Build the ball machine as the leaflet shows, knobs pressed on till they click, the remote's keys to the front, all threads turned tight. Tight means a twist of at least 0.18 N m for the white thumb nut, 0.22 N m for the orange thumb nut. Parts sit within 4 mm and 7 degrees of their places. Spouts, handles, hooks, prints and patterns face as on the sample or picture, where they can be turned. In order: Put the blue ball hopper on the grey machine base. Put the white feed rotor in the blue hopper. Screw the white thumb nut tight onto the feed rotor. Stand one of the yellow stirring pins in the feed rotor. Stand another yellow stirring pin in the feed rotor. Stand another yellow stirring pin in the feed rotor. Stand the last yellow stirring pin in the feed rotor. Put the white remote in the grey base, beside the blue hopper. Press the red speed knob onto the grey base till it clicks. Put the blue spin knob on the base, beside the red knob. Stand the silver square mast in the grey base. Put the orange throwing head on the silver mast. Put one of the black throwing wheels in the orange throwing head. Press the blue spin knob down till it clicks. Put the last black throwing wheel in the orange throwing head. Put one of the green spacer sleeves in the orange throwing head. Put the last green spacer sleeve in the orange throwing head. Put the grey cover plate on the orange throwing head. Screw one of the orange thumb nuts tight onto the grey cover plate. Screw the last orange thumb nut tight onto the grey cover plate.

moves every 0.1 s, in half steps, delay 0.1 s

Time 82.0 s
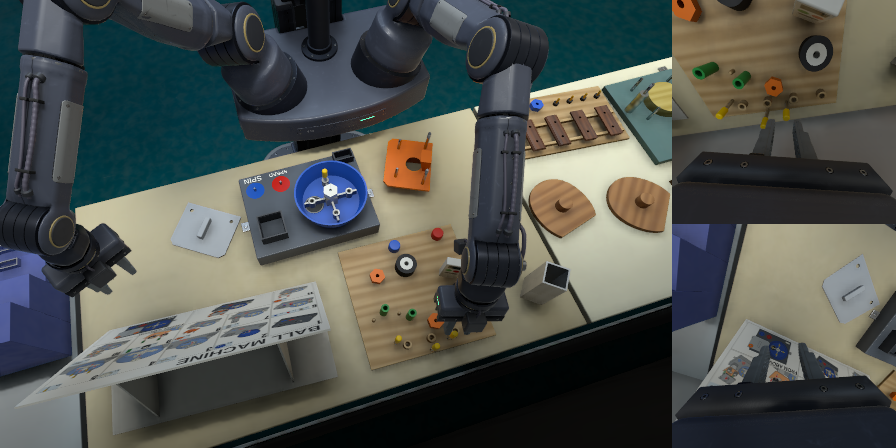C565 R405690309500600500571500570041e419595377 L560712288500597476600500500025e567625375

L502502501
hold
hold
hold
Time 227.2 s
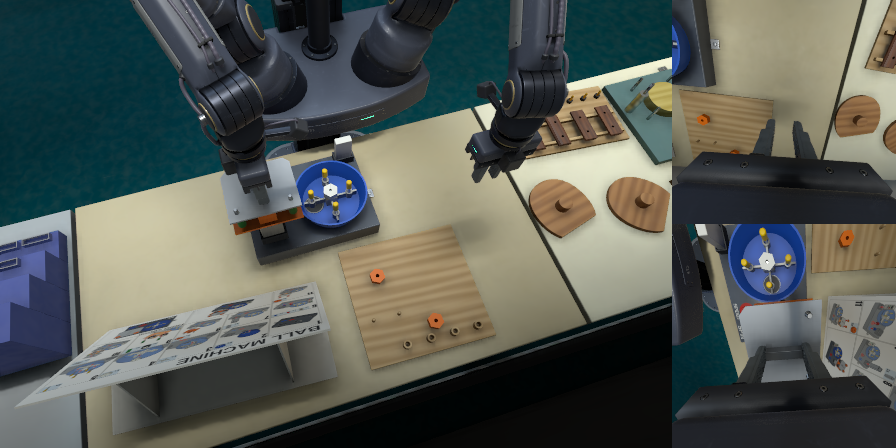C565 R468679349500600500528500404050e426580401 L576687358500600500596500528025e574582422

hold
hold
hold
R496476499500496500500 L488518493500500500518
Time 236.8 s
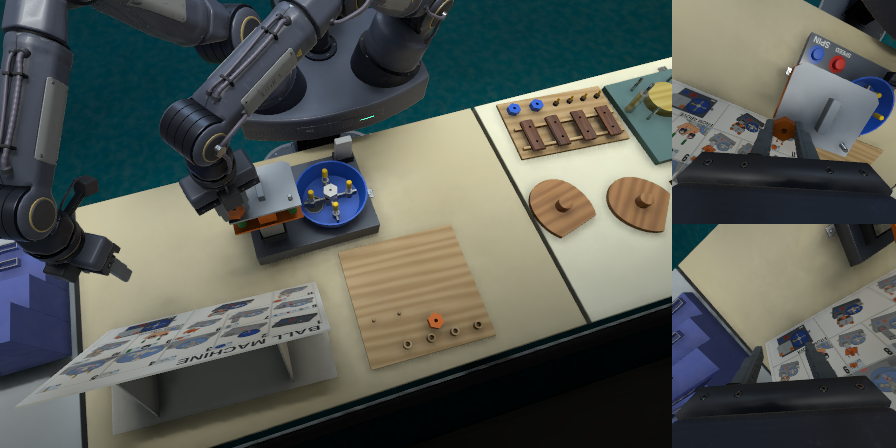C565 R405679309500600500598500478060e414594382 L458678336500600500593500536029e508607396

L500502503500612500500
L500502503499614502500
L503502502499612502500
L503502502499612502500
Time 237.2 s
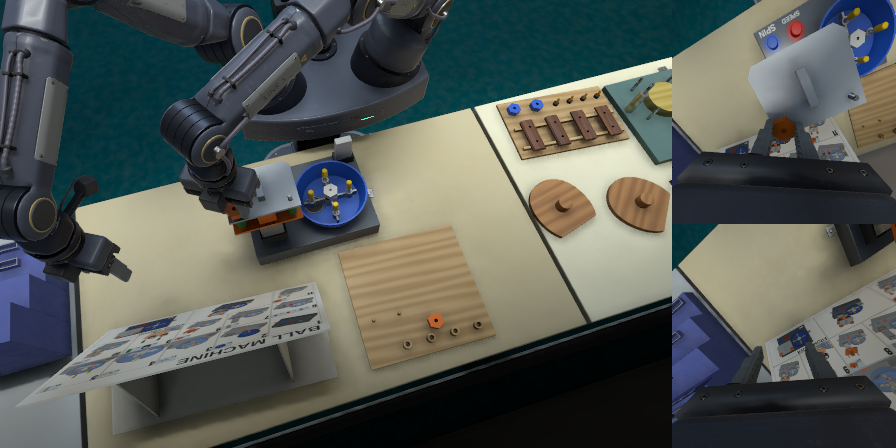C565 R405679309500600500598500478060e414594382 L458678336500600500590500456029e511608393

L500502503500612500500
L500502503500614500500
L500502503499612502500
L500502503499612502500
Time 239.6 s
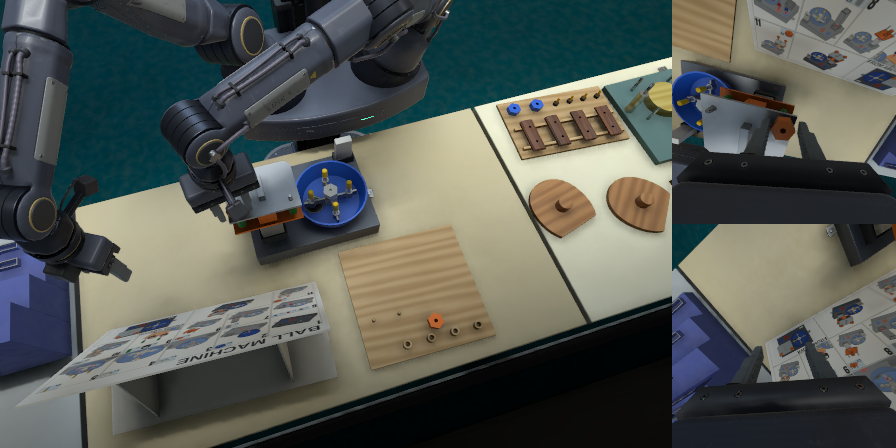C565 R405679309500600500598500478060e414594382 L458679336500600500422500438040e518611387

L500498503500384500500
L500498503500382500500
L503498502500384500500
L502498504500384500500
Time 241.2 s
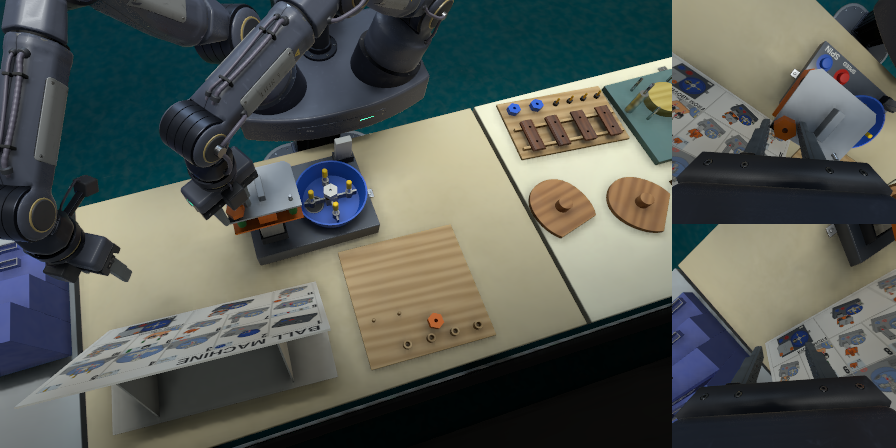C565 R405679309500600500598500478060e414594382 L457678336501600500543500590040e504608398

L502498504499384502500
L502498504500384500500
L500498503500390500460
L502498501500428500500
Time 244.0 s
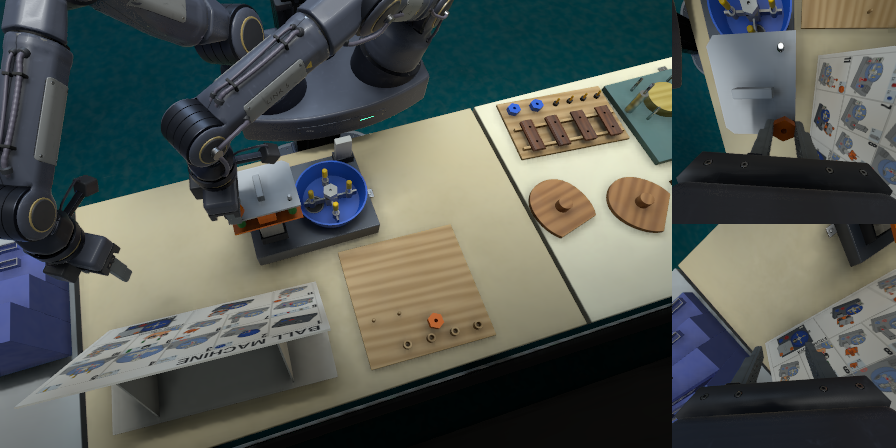C565 R405679309500600500598500478060e414594382 L458679336500600500494500400029e515610389

L500498503500618500500
L500498503500618500500
L503498502500620500500
L503498502500620500500
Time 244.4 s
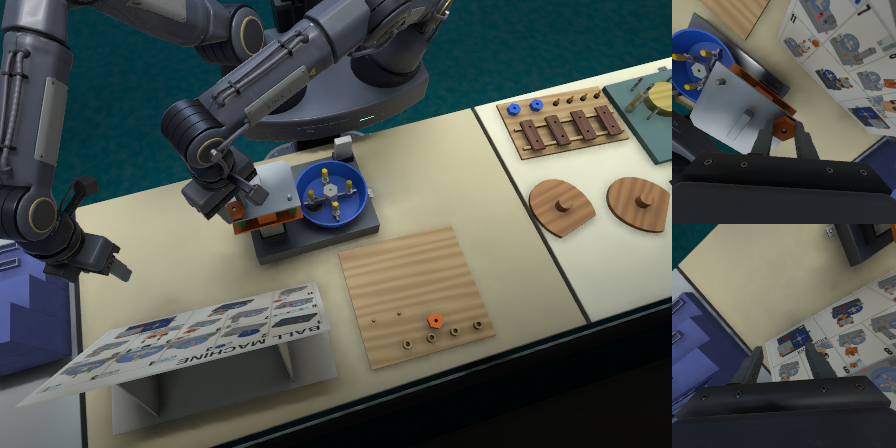C565 R405679309500600500598500478060e414594382 L458679336500600500414500450029e517611387

L503498502500620500500
L500498503500610500511
L500498503500570500500
L500498503500526500500
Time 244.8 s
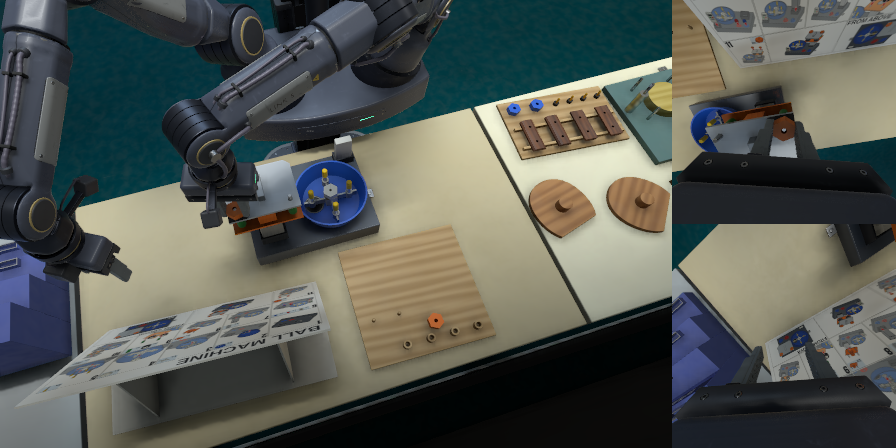C565 R405679309500600500598500478060e414594382 L457678336500600500401500511038e519613384

hold
hold
hold
L502500504500452500500
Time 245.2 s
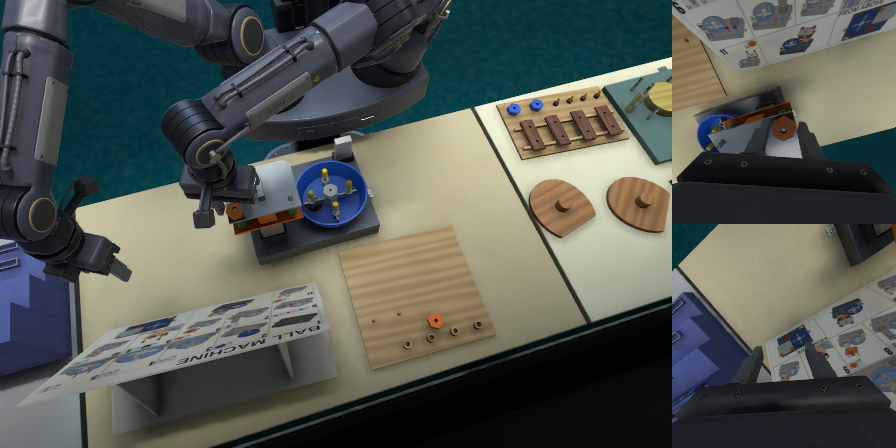C565 R405679309500600500598500478060e414594382 L457679336500600500400500507040e519613384

L502498504500404500500
L500498503500384500500
L502498501500380500500
L503498502500380500500
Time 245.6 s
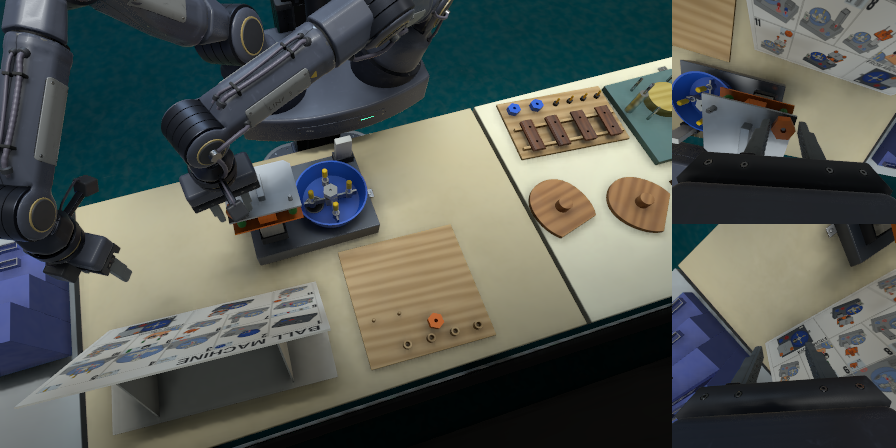C565 R405679309500600500598500478060e414594382 L457679336500600501421500438040e517612387

L502498504498382499500
L502498504498382499500
L500498503500384500500
L502498501500382500500
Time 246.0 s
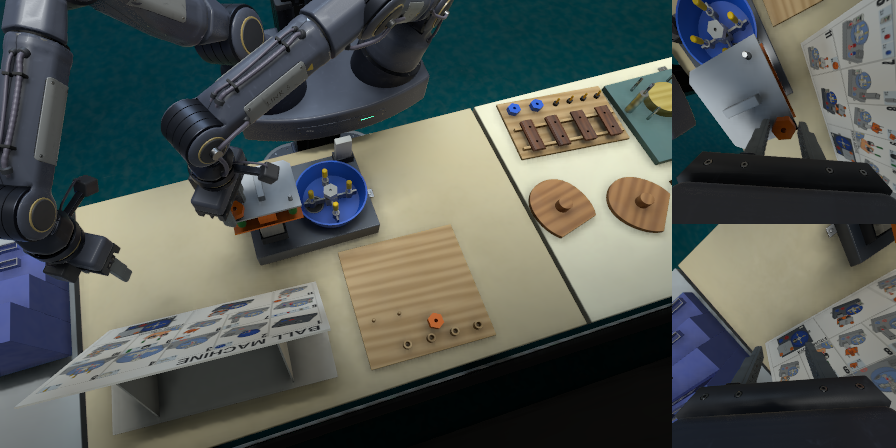C565 R405679309500600500598500478060e414594382 L457679336500600500508500400040e514610390

L503498502500380500500
L502498504499384502500
L502498504499382502500
L500498503500382500500
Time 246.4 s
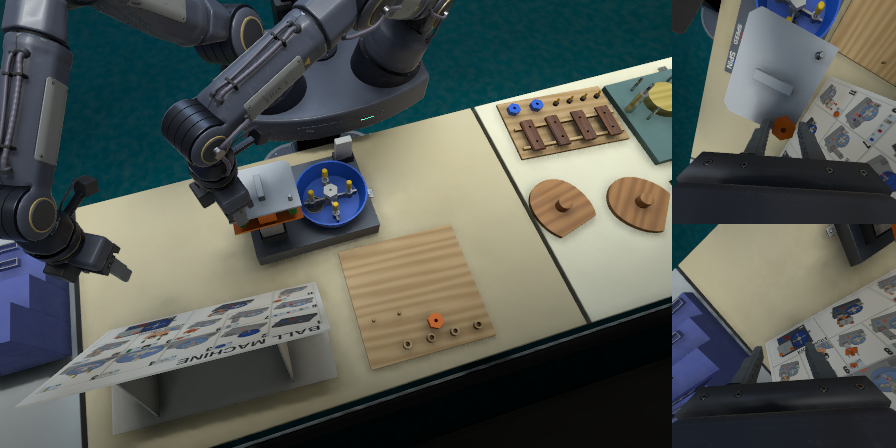C565 R405679309500600500598500478060e414594382 L458678336500600500575500434040e512608393

L502498501500384500500
L500498503500380500500
L502498504500384500500
L503498502500382500500
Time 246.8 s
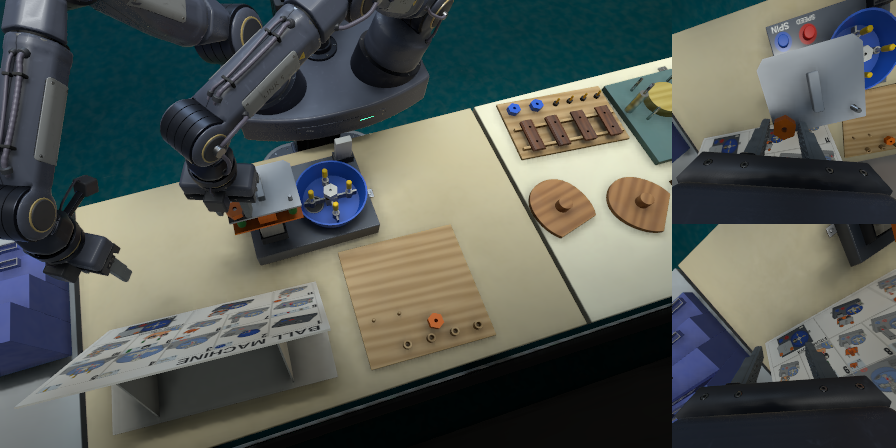C565 R405679309500600500598500478060e414594382 L457678336500600500599500515040e508607395

L503498502500382500500
L500498503500384500500
L500498503500382500500
L502498501497384500500
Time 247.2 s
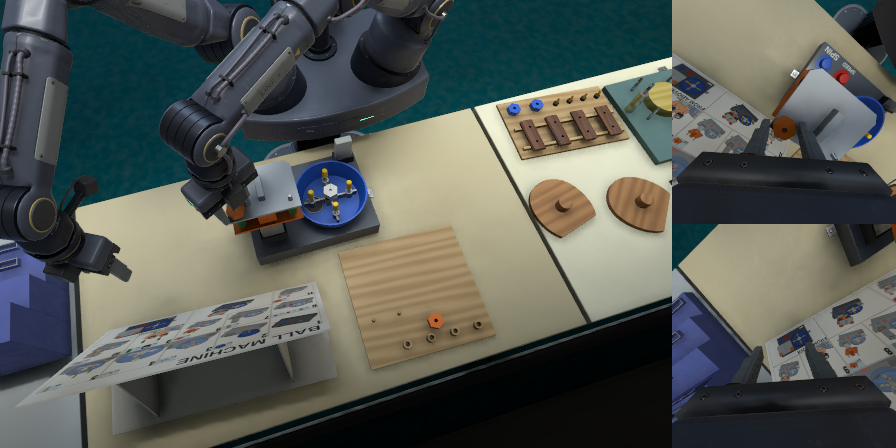C565 R405679309500600500598500478060e414594382 L458678336500600501552499585040e505608398

L500498503497384500500
L502498504500382500500
L502500504500392500460
L502500501500430500500
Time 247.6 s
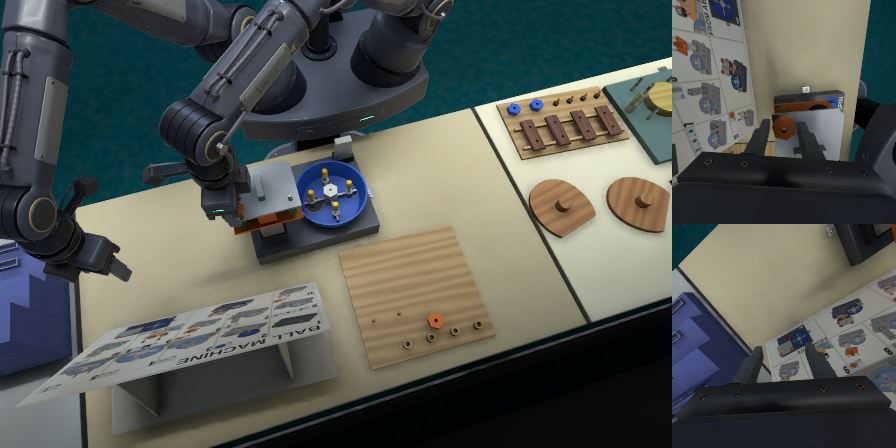C565 R405679309500600500598500478060e414594382 L457678336500600500470500596040e501608401

hold
L503498502500496500500
hold
hold
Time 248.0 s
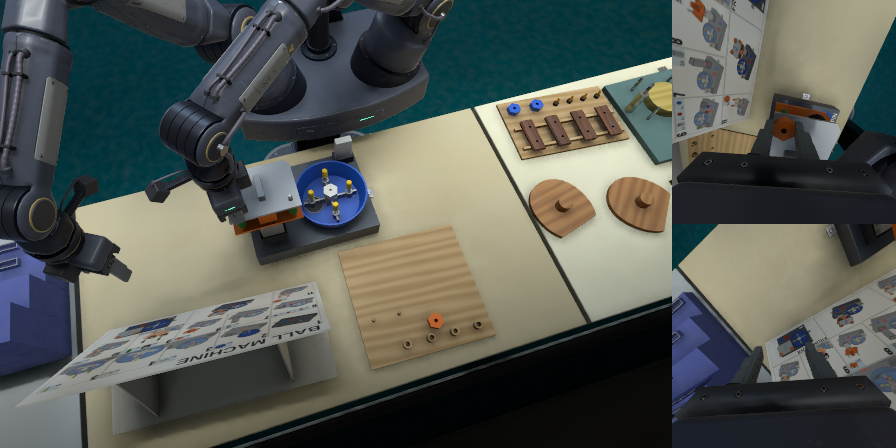C565 R405679309500600500598500478060e414594382 L458678336500600500460500592028e501608401

hold
hold
hold
L500498503500550500507
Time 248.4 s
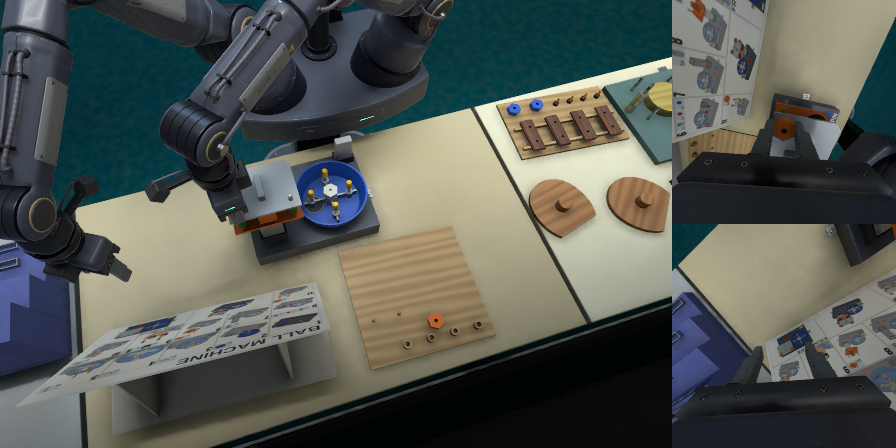C565 R405679309500600500598500478060e414594382 L458678336500600500464500593028e501608401

L500498503500598500500
L503498502500614500500
L503498502500618500500
L500498503500618500500
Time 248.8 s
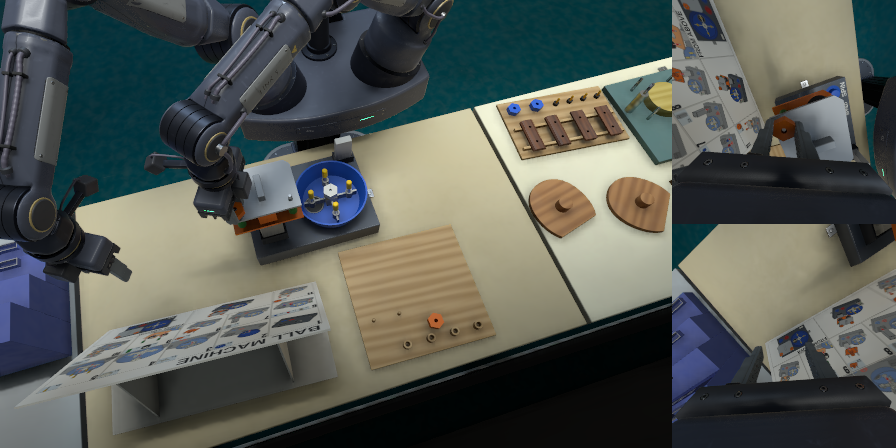C565 R405679309500600500598500478060e414594382 L457678336501600500546500589029e504607399

L500498503500620500500
L503498502500618500500
L503498502502616501500
L502498501500616500500
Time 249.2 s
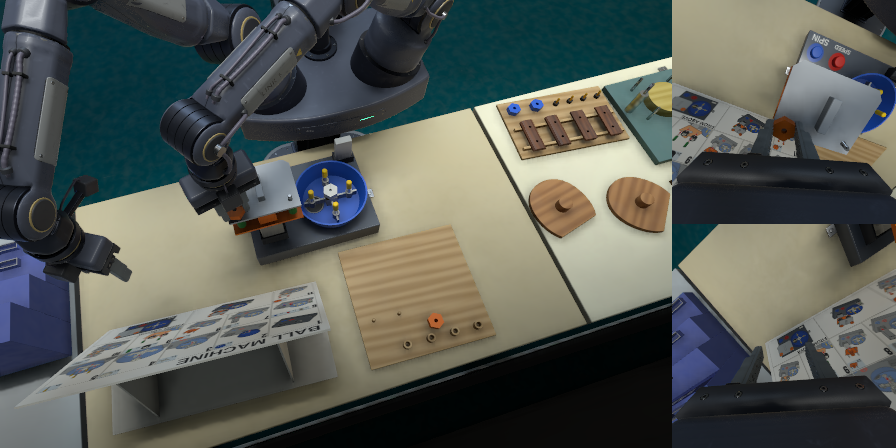C565 R405679309500600500598500478060e414594382 L458679336500600500597500523029e508607396

L500498503500618500500
L500498503500620500500
L500498503500618500500
L502498504500620500500
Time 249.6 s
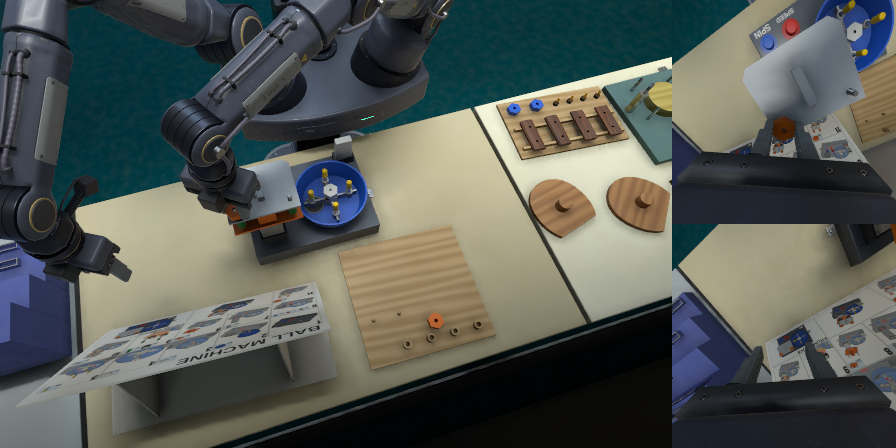C565 R405679309500600500598500478060e414594382 L457679336500600500586500449029e511608393

L502498504500620500500
L502498501500616500500
L502498501500618500500
L500498503500618500500
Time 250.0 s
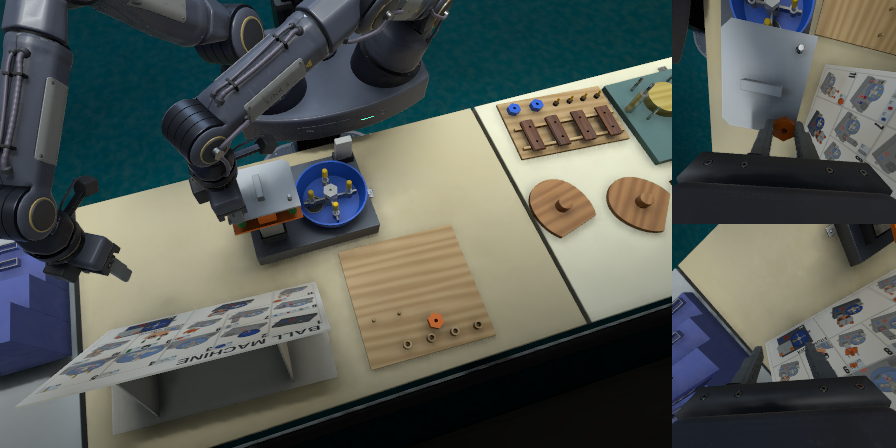C565 R405679309500600500598500478060e414594382 L458679336500600500515500401029e514609390

L500498503500618500500
L500498503500618500500
L503498502500618500500
L502498504500616500500
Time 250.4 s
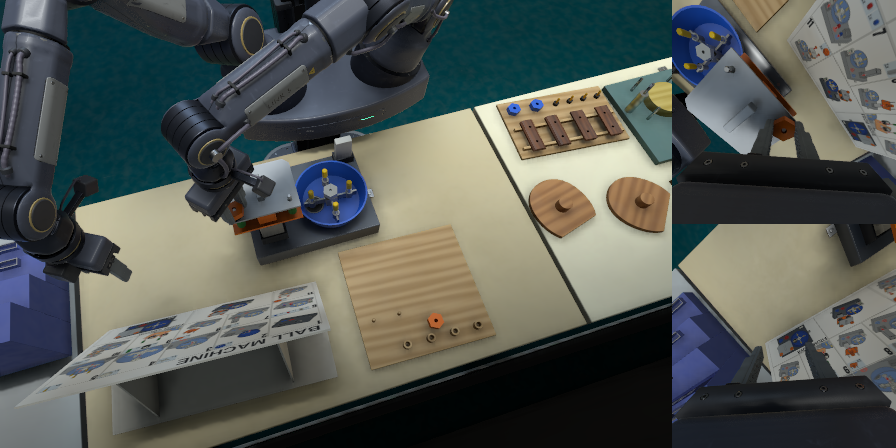C565 R405679309500600500598500478060e414594382 L458679336500600500435500424029e517611387

L502498504500620500500
L500498503500618500500
L502498501500610500511
L502498501500570500500
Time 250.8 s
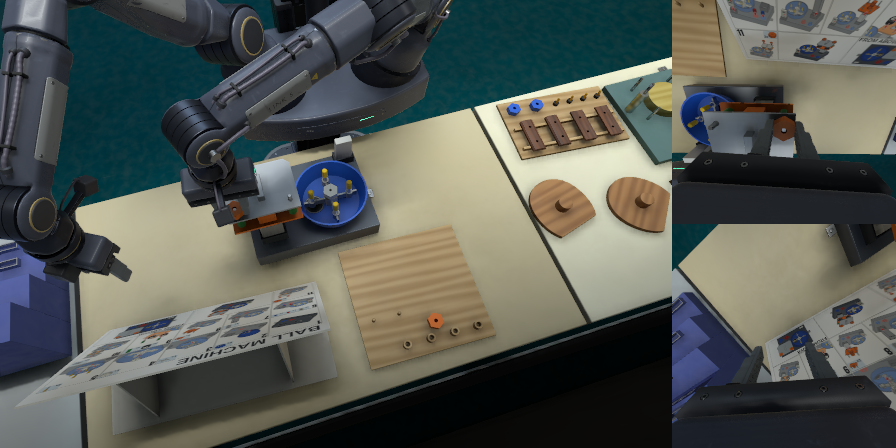C565 R405679309500600500598500478060e414594382 L457679336500600501400500506029e519613385

L502498504500526500500
hold
hold
L502498501
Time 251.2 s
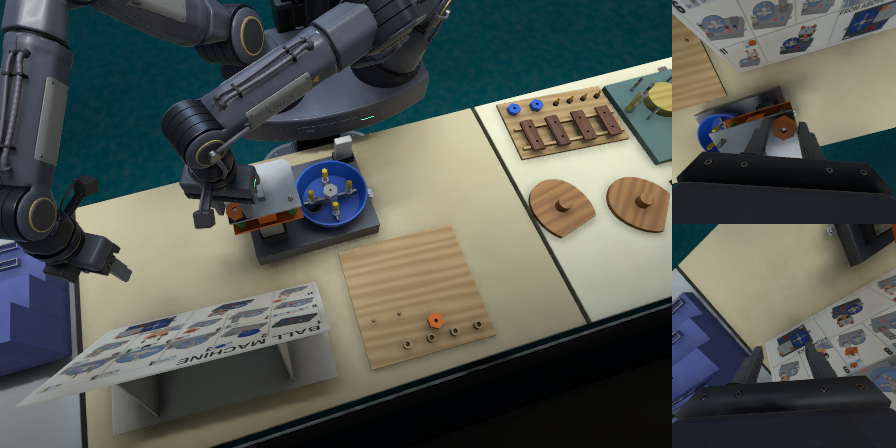C565 R405679309500600500598500478060e414594382 L458679336500600501401500511040e519613384

hold
hold
hold
L500498503499452502500
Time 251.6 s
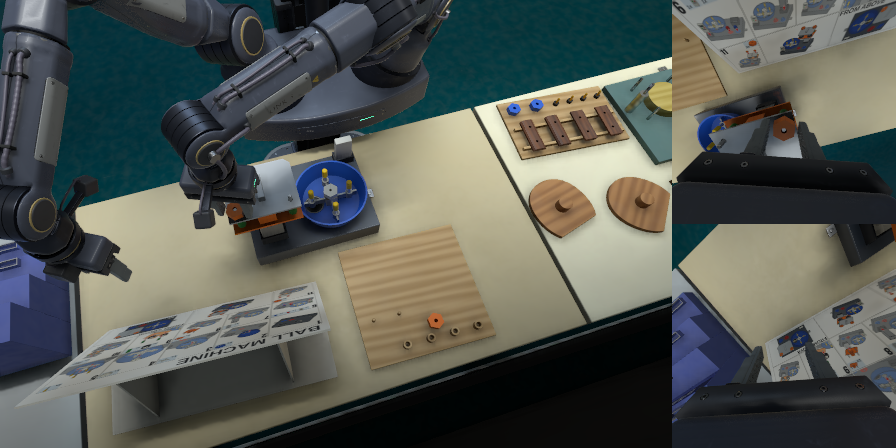C565 R405679309500600500598500478060e414594382 L458679336500600500400500507040e519614384

L500498503499404502500
L502498504500384500500
L502498504500384500500
L502498501500384500500
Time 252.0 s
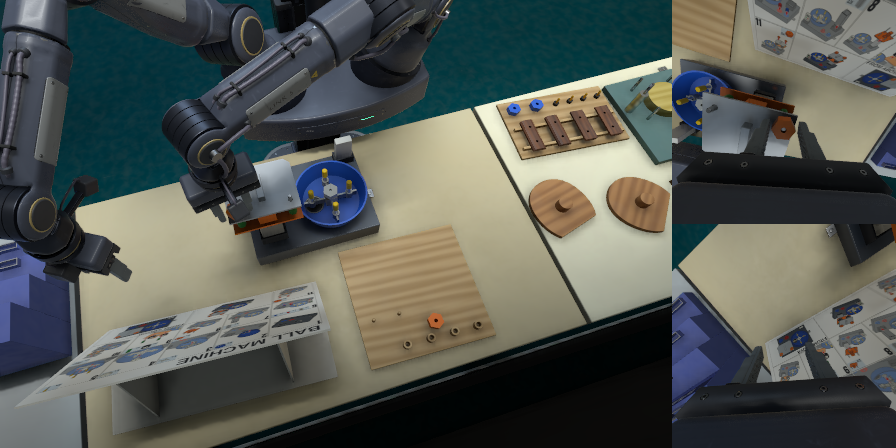C565 R405679309500600500598500478060e414594382 L458679336500600500422500438040e517611387

L500498503500382500500
L502500504500380500500
L502498504500382500500
L503498502500382500500
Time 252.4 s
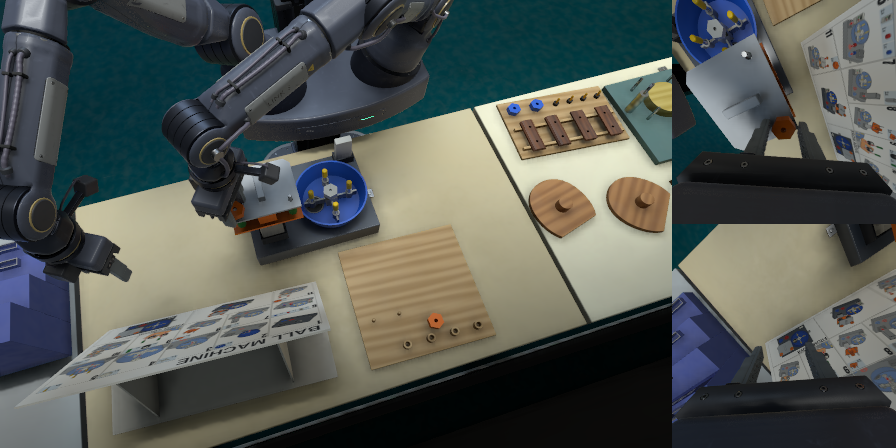C565 R405679309500600500598500478060e414594382 L457679336500600500497500400040e515609390

L502498501500382500500
L500498503500382500500
L500498503500382500500
L502498504500384500500
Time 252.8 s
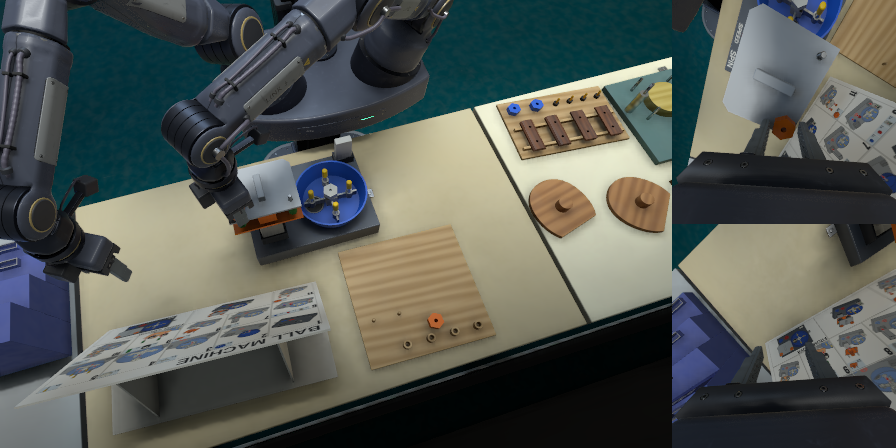C565 R405679309500600500598500478060e414594382 L457679336500600500574500433040e511608393

L503498502500382500500
L502498501500382500500
L500500503500382500500
L502500504498382499500
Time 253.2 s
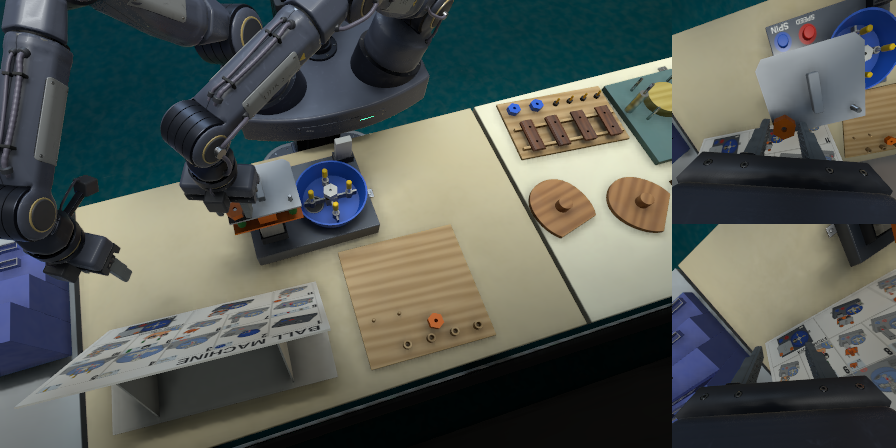C565 R405679309500600500598500478060e414594382 L457679336500600500599500514040e508608395

L502498504498382499500
L503498502499384502500
L502498501499384502500
L502498501500382500500
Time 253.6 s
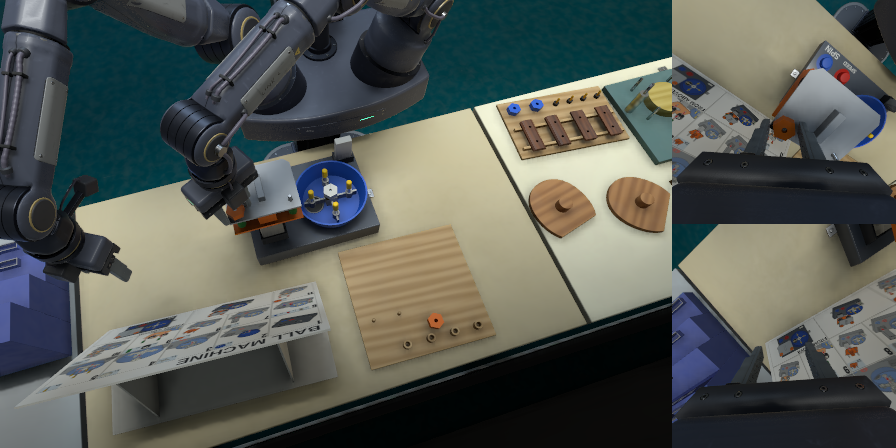C565 R405679309500600500598500478060e414594382 L458679336500600500553500585040e505607398

L499498504500382500500
L502498504500382500500
L502498504500390500460
L502498501500432500500
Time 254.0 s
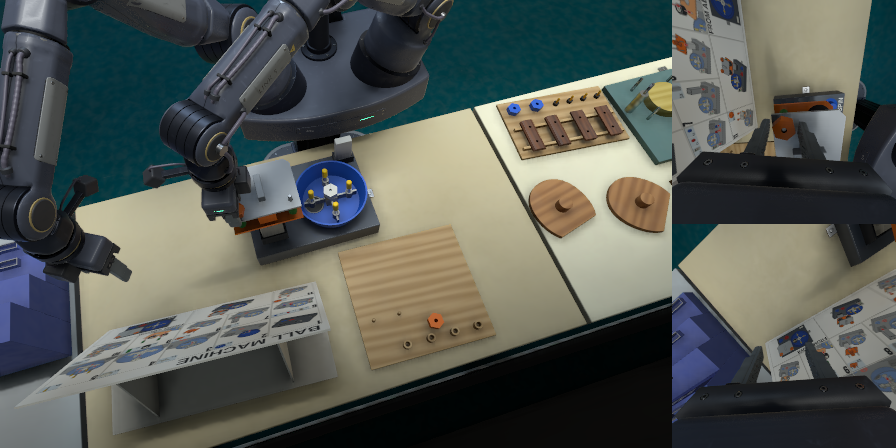C565 R405679309500600500598500478060e414594382 L458679336500600501471500596040e501608401

L502498501
hold
hold
hold
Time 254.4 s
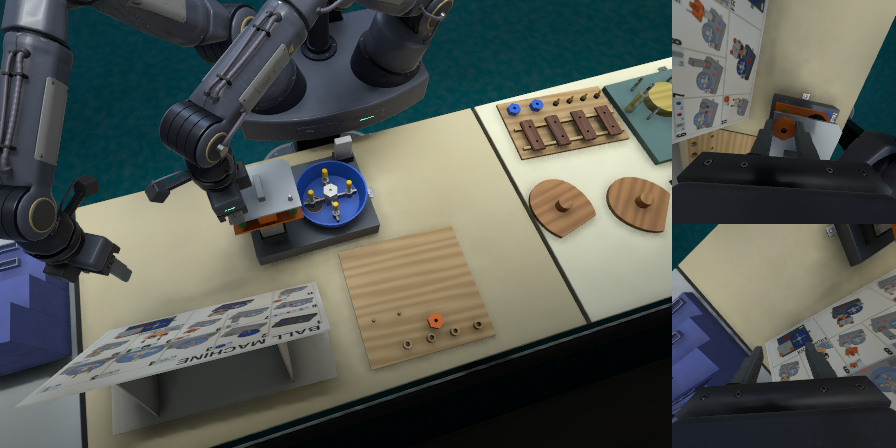C565 R405679309500600500598500478060e414594382 L457679336500600500460500592028e501608401

hold
hold
L502498504500548500507
L502498504500596500500
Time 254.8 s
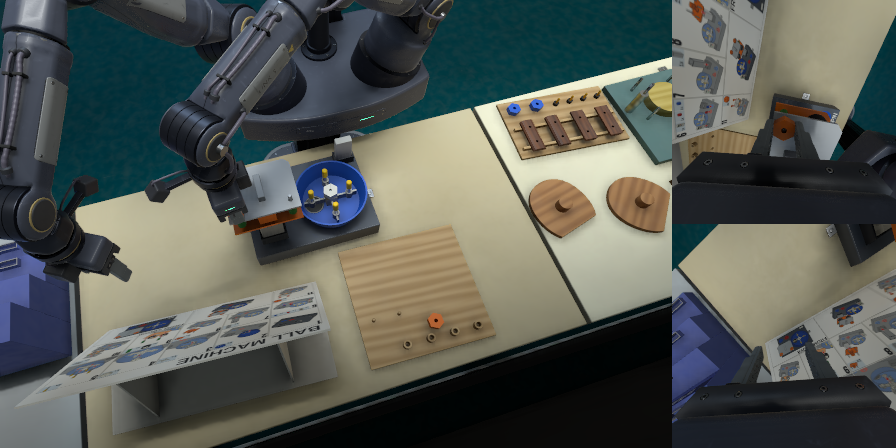C565 R405679309500600500598500478060e414594382 L457679336500600500473500596028e501608401

L503498502500614500500
L502498501500616500500
L502498501500616500500
L502500501499620502500
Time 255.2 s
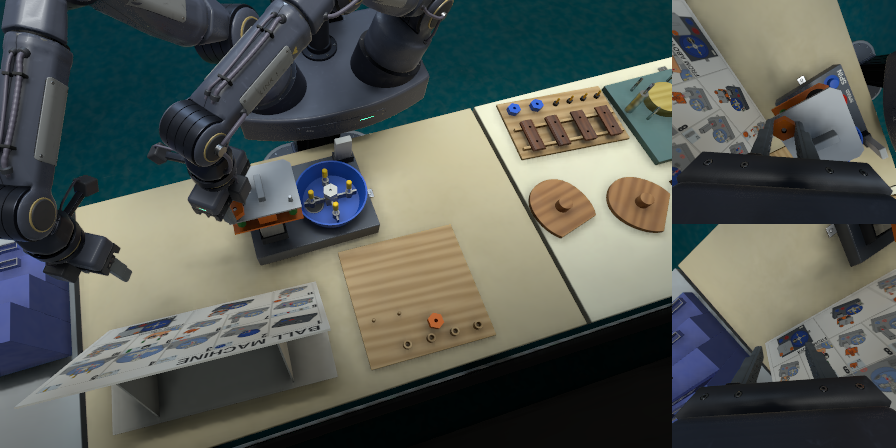C565 R405679309500600500598500478060e414594382 L457679336501600500554499584029e505608398

L502498501499620502500
L502500501500622500500
L502500501500622500500
L502500501500628500507
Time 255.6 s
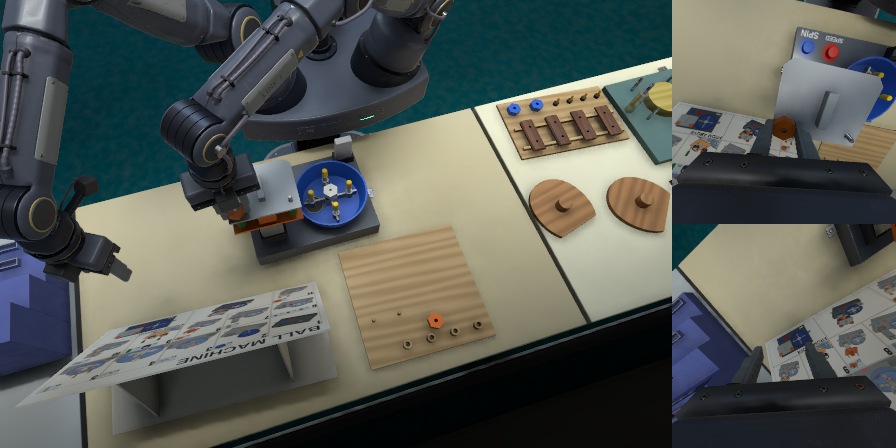C565 R405679309500600500598500478060e414594382 L458679336500600500599500514031e508608395

L502500501500626500507
L502500504500626500507
L504500505500626500507
L504500505501622498500
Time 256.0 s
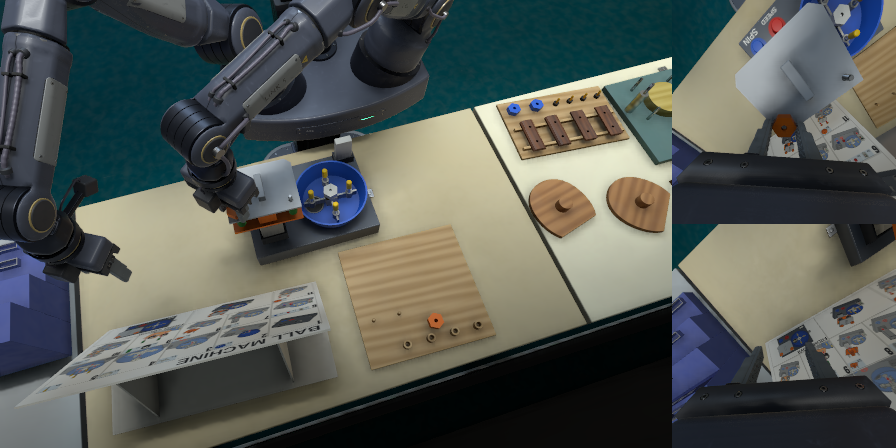C565 R405679309500600500598500478060e414594382 L457679336499600499573500432032e512608392

L505500504501620498507
L502500504500618500507
L504500501498620499507
L504500501498622499507
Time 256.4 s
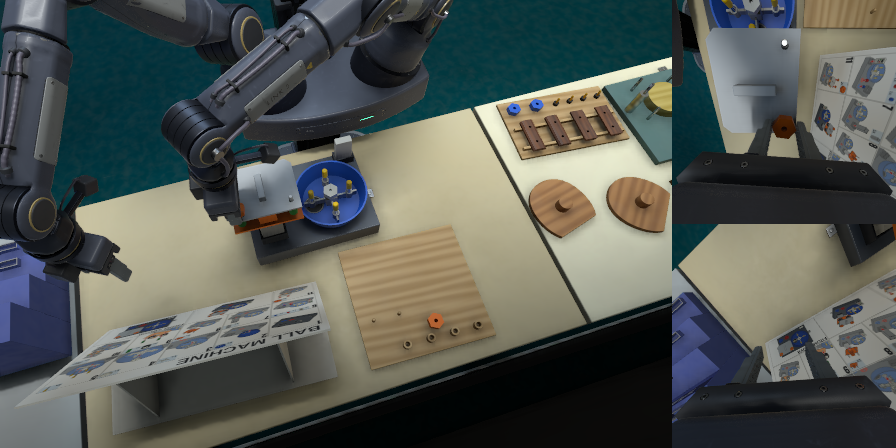C565 R405679309500600500598500478060e414594382 L457679337500600500495500400033e515610389

L503500500500622500500
L502500501500620500507
L499498504499618502500
L500498503499620502507
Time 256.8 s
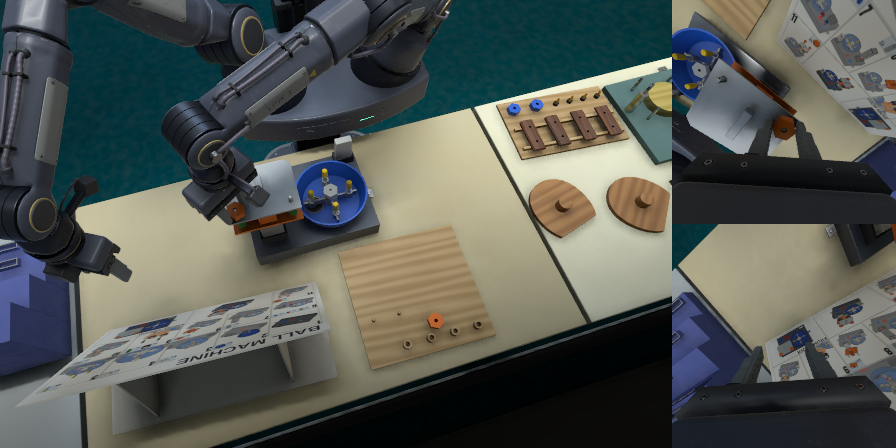C565 R405679309500600500598500478060e414594382 L458679336500600501421500439034e517612387

L502498501500624500507
L502500501500616500500
L500500503500572500497
hold
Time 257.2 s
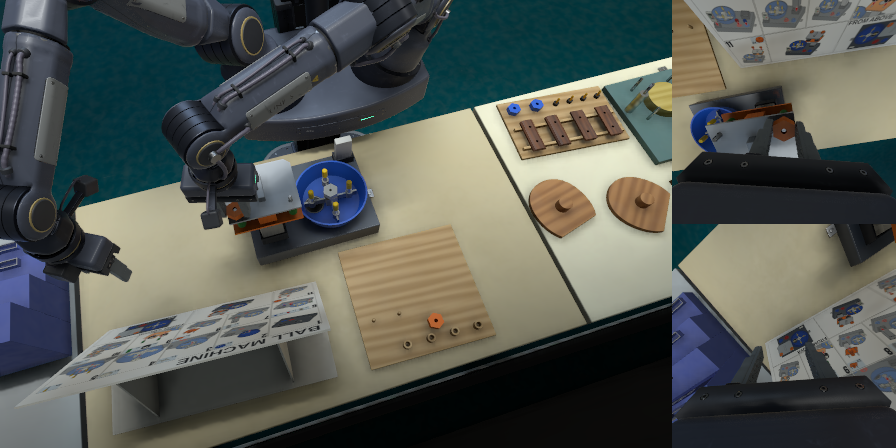C565 R405679309500600500598500478060e414594382 L457679336500600500400500509032e519614384

L502498504500506500500
hold
hold
hold
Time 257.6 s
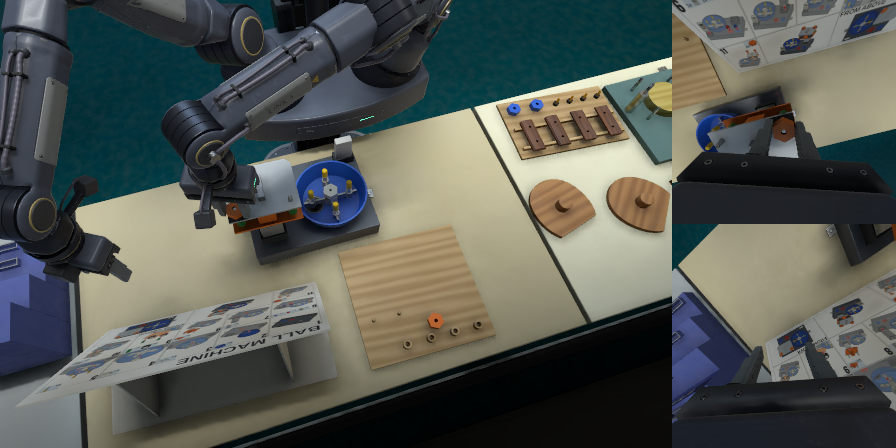C565 R405679309500600500598500478060e414594382 L457679336500600500401500510031e519613384

hold
L503498502500502500510
hold
hold
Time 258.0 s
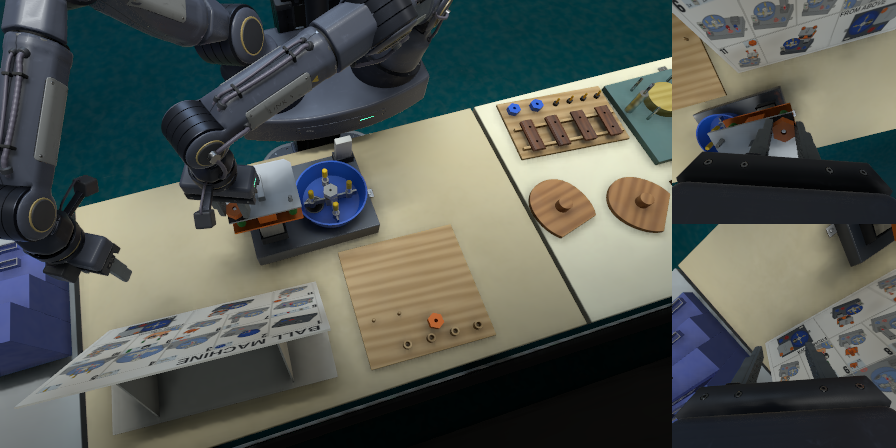C565 R405679309500600500598500478060e414594382 L458679336500600500401500510037e519613384

hold
hold
hold
L503474502500496500500
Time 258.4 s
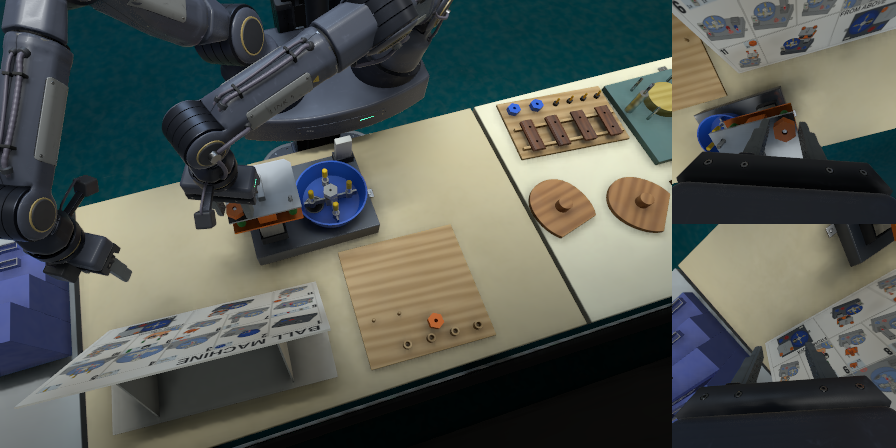C565 R405679309500600500598500478060e414594382 L458679336500600501401500511041e519613384

L513450500500488500500
L530440493502470501503
L547452487503452500500
L557470480504440501500
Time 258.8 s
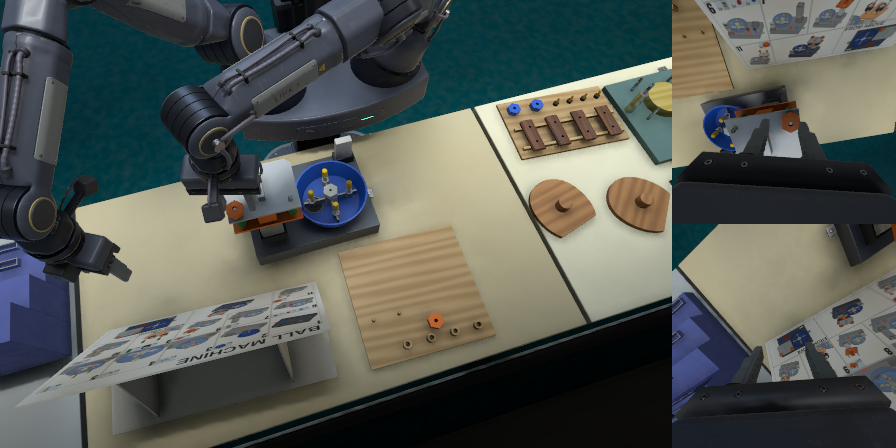C565 R405679309500600500598500478060e414594382 L463668334500600501401500490044e522610386

L563490479504436501500
L567502477504432501500
L565510479503432502500
L564516478503432502500
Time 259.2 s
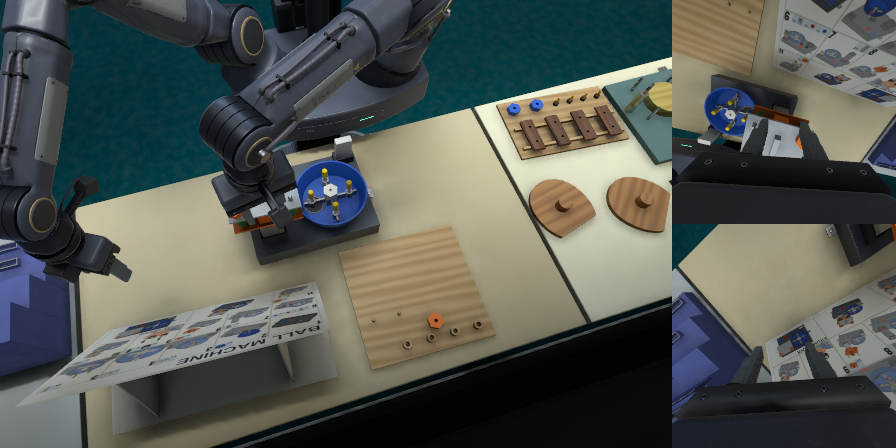C565 R405679309500600500598500478060e414594382 L477668329497600504417500444044e531607385

L564522478502430504500e549498491
L564526478502432504500e548498493
L564526478502434504500
L565530476502430504500
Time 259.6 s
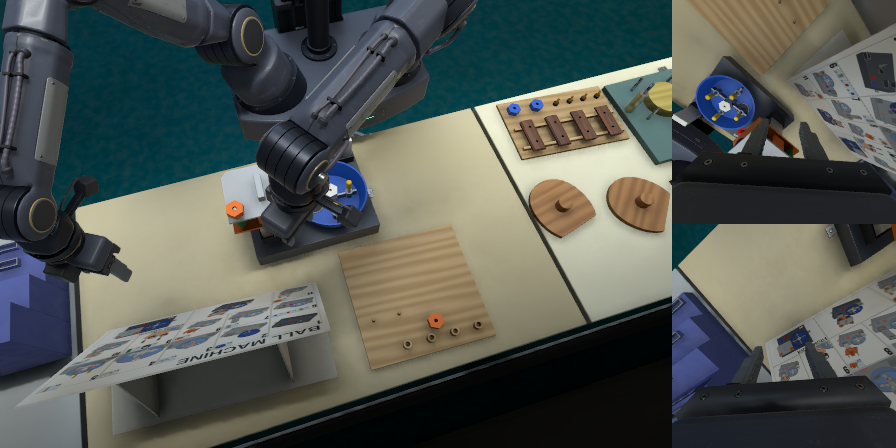C565 R405679309500600500598500478060e414594382 L490674323493600503456500410044e541606384

L562532476502432504500
L565534476501432506500
L563536475499432504500
L566538474499430504500
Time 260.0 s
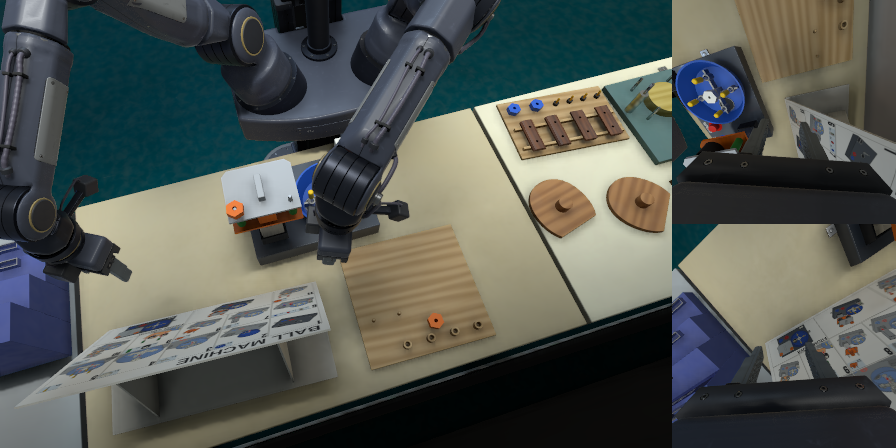C565 R405679309500600500598500478060e414594382 L504682317488599499506500400044e549605384

L562538476499434504500
L566540474498432503500
L565540476496432505500
L566542474496434505500
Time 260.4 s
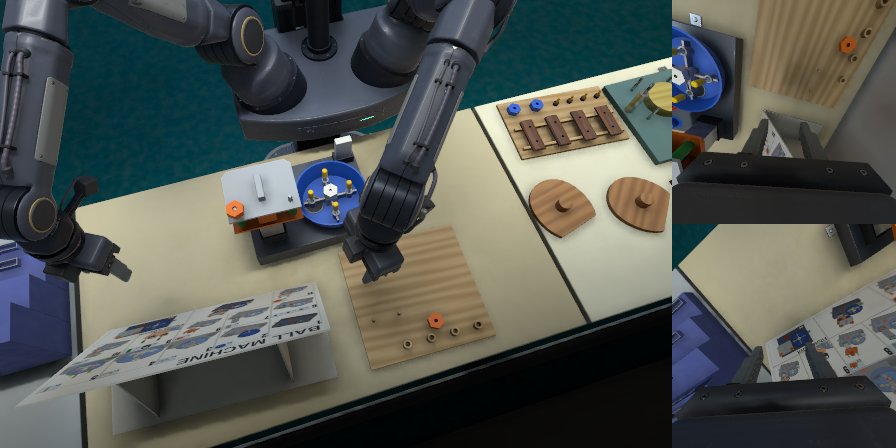C565 R405679309500600500598500478060e414594382 L517690311487599492553500415044e553605384

L567546473496432505500
L567548473496432502500
L568548476496432502500
L565548476496432502500
